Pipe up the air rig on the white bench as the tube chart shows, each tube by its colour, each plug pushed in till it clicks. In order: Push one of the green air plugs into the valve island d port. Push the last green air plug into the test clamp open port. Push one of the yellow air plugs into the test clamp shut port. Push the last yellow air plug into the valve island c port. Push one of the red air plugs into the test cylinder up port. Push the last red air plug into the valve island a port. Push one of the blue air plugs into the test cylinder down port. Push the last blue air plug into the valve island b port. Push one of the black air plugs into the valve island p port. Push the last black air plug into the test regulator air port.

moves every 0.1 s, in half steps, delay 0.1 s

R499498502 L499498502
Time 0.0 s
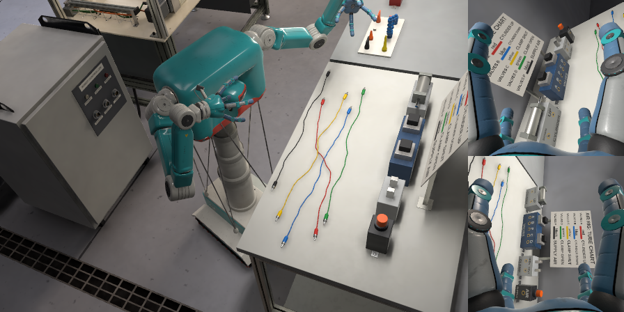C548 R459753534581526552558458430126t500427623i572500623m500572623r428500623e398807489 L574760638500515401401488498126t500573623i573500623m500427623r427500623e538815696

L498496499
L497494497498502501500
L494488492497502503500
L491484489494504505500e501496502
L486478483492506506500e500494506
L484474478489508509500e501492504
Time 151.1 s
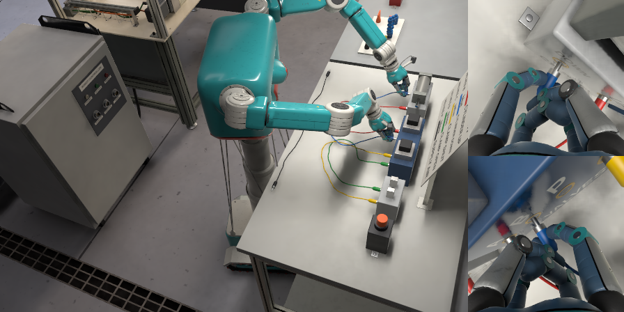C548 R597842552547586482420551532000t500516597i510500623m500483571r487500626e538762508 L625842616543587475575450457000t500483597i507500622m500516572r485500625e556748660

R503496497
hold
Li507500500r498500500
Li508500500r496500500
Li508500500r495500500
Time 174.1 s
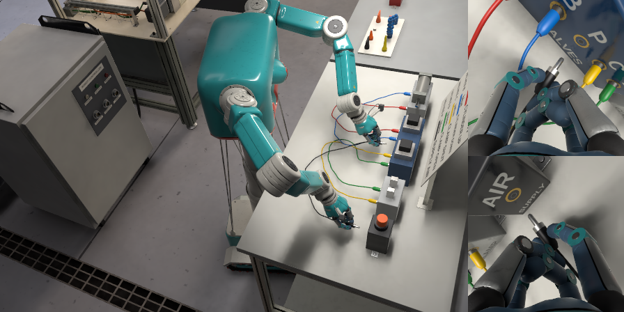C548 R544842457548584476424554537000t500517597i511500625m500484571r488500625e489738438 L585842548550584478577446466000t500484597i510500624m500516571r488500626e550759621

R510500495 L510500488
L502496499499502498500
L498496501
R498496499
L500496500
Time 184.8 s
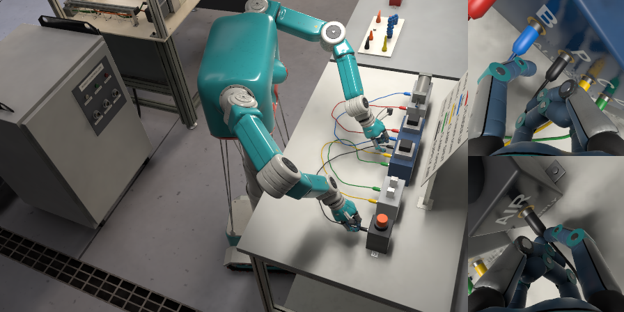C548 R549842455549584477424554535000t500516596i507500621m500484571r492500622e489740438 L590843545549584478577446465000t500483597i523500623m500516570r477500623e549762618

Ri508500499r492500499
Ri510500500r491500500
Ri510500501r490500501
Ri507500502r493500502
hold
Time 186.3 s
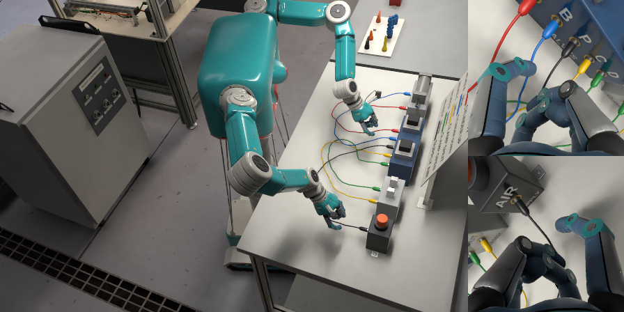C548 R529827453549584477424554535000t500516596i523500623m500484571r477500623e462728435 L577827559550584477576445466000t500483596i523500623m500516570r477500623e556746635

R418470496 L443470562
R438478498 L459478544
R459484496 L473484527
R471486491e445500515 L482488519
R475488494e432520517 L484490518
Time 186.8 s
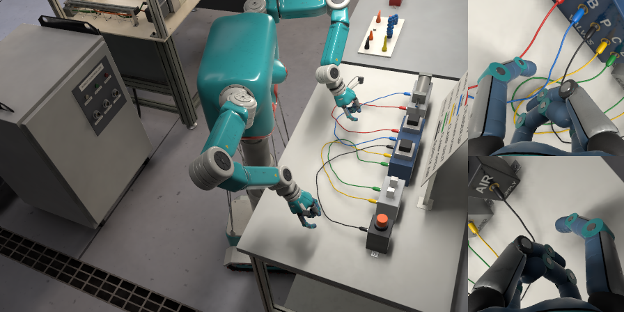C548 R512821452549584477423554534000t500517597i523500623m500484570r477500623e441724439 L565822571550584477576446465000t500483597i523500623m500516570r477500623e557741644

R475490499e430530518 L482490519
R477492499e437532521 L483490516
R487496500e463518512 L491492510
Re486510504
hold
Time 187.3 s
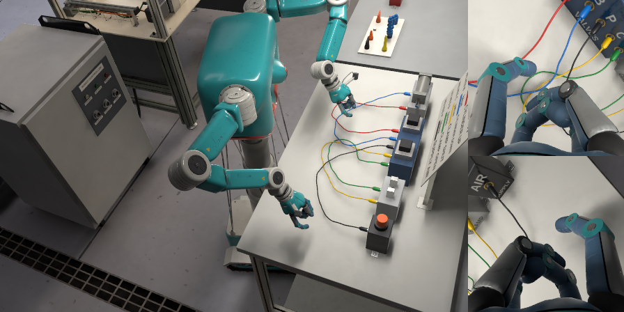C548 R507820452549584477424554535000t500516596i523500623m500484571r477500623e429730442 L562820575550584478576446465000t500483596i523500623m500516570r477500623e557740646

hold
hold
hold
R500496500
hold
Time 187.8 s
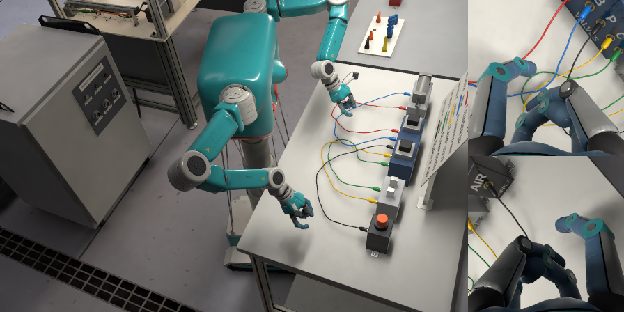C548 R507820452549584477424554535000t500517597i523500623m500484570r477500623e429730442 L562820575549584478577446465000t500483597i523500623m500516570r477500623e557740646

hold
hold
hold
hold
hold
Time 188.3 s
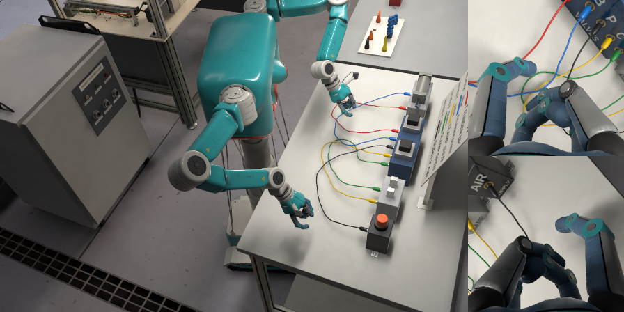C548 R507820452549584477424554535000t500516596i523500623m500484571r477500623e429730442 L562820575549584478577446465000t500483596i523500623m500516570r477500623e557740646

done
